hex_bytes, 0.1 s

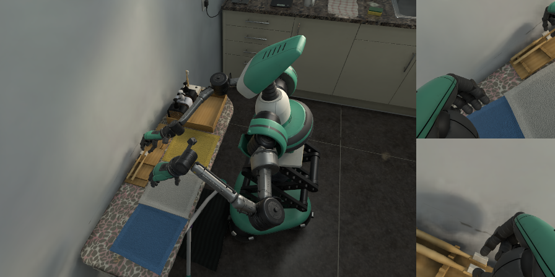R -373 1086 854, -41 88 -23, -90 -35 28, 9, tips 15 30 124, 15 64 126, 7 43 74, -10 40 66, -21 39 59. L -198 887 544, -1 100 1, 95 1 -30, 59, tips 15 -10 124, 21 -84 125, 4 -84 125, -12 -84 122, -28 -86 109. Base. Camera 1903, -4 76 65, 100 5 0

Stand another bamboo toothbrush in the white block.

7F17F1838800800800E8B800800800800800800800800800800800800800800800800800800800800800612800800800800800800800800800800800800800800800800800800
